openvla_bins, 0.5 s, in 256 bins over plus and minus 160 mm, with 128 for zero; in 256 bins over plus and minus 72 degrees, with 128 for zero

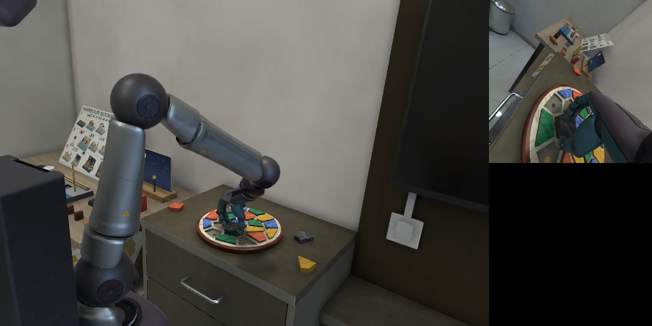R -34 176 1034, 4 89 45, -69 -30 66, 43, tips 15 17 124, 24 74 125, 7 75 126, -10 42 56, -22 42 51. Base. Camera 548, 6 -94 -32

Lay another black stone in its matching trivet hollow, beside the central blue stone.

125 132 128 124 126 130 75 128 128 128 128 128 128 128 128 128 128 128 128 128 128 128 128 128 128
